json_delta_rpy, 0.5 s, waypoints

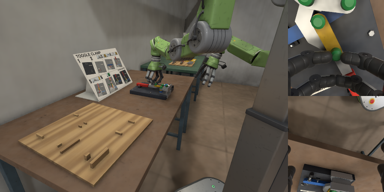R 371 -98 111, 15 31 -94, -91 42 0, 126, tips 18 -74 147, 18 74 147, -18 74 147, -18 -74 147. L 547 153 66, -2 6 -100, -27 96 6, 10, tips 18 13 131, 18 -13 131, -18 -6 130, -18 6 131. Base. Camera -330 617 391, 84 -38 -39, -40 -91 1

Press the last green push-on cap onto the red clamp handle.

{"right": {"position": {"x": 0.0, "y": -0.1, "z": 0.0}}, "left": {"position": {"x": 0.0, "y": 0.1, "z": 0.7}, "rotation": {"roll": 0.0, "pitch": 0.1, "yaw": 0.0}, "grip": 0.23, "thumb": {"thumb_x": 0.0, "thumb_y": 11.7, "thumb_z": -0.1}, "index": {"index_x": 0.0, "index_y": -12.2, "index_z": -0.9}, "middle": {"middle_x": 0.0, "middle_y": -15.6, "middle_z": 0.1}, "ring": {"ring_x": 0.0, "ring_y": 16.2, "ring_z": 0.1}}, "base": {"forward": -0.1, "left": 0.0, "turn_left": 0.0}}
